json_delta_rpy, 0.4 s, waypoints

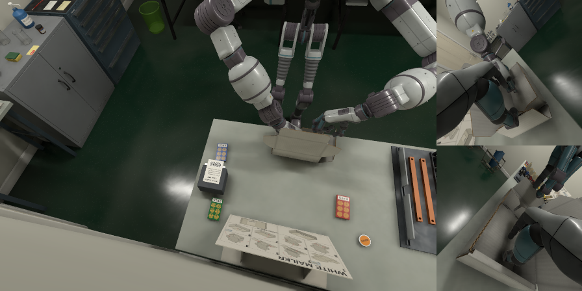R 704 -5 23, 24 -1 -97, 4 100 0, 20, tips 20 29 153, 22 86 154, 9 54 91. L 670 134 138, 24 -11 -96, 3 99 -11, 40, tips 25 -18 144, 22 -103 148, 8 -54 93. Base. Camera 1284 -102 1094, -43 -21 -88, -24 96 -12

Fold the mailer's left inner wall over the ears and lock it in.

{"right": {"position": {"x": -1.1, "y": -1.3, "z": -14.8}, "rotation": {"roll": -0.1, "pitch": 0.7, "yaw": 0.3}, "grip": 0.21, "thumb": {"thumb_x": 1.0, "thumb_y": -1.5, "thumb_z": 0.3}, "index": {"index_x": -0.1, "index_y": 4.0, "index_z": 1.0}, "middle": {"middle_x": 0.0, "middle_y": 0.0, "middle_z": 0.2}}, "left": {"position": {"x": 2.1, "y": 0.1, "z": -1.9}, "rotation": {"roll": 0.0, "pitch": 0.1, "yaw": 0.0}, "grip": 0.71, "thumb": {"thumb_x": -3.3, "thumb_y": 31.4, "thumb_z": 7.4}, "index": {"index_x": -1.0, "index_y": -26.0, "index_z": 5.0}, "middle": {"middle_x": 0.0, "middle_y": -0.6, "middle_z": -0.2}}, "base": {"forward": 0.2, "left": -0.1, "turn_left": 0.0}}
